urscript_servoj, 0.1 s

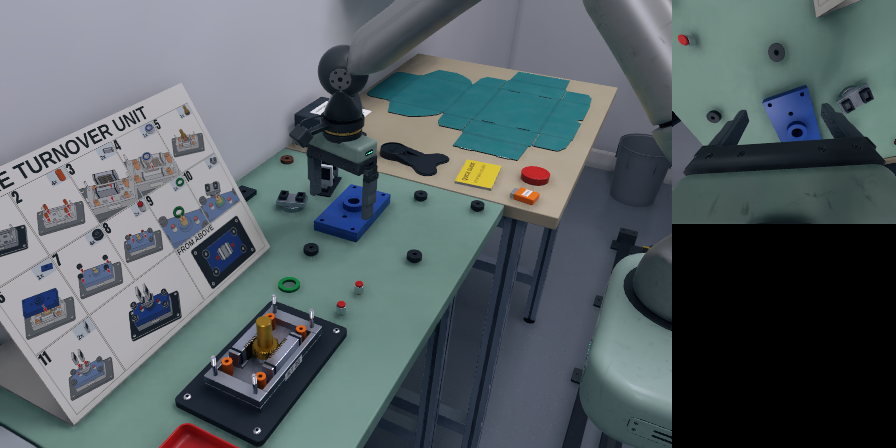R joints 23 39 32 99 -26 50 -56, 576 6 931, 0 0 -100, 97 -23 0, 106. Torso joints 536. Base. Camera 157 808 1467, 39 -74 -54, -88 -48 1
servoj([0.3934, 0.6839, 0.5560, 1.7200, -0.4507, 0.8672, -0.9833])
rq_move(9)
set_torso([0.536])
set_base([0.000, 0.000, 0.0000])

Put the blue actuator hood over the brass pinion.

servoj([0.4904, 0.7228, 0.5839, 1.6999, -0.4946, 0.8715, -1.2171])
